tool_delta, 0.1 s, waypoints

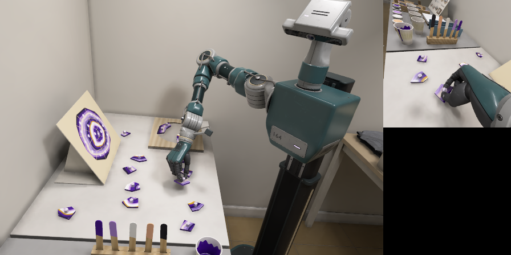R 34 648 803, 23 95 -21, -68 0 -73, 1, tips 14 34 124, 17 58 126, 7 44 67, -10 40 60, -21 40 54. Base. Camera 1512, 5 47 88, 99 -10 0

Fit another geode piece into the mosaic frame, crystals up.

R478478479508501475499t501504499i500495499m500500499r500502499l500501499 B500500500
